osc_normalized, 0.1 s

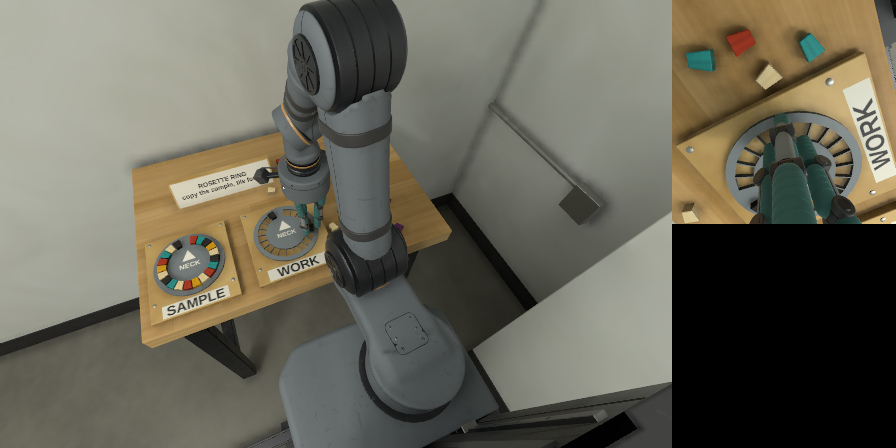R 436 41 38, 0 1 -100, -96 -28 0, 22. Base. Head -22 56. Camera 7 143 681, 52 -21 -83, -37 -93 0

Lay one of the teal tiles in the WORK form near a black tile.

[0.035, -0.027, 0.019, -0.005, -0.014, 0.035, 0.66, 0.000, 0.000, 0.000, 0.000, 0.000]
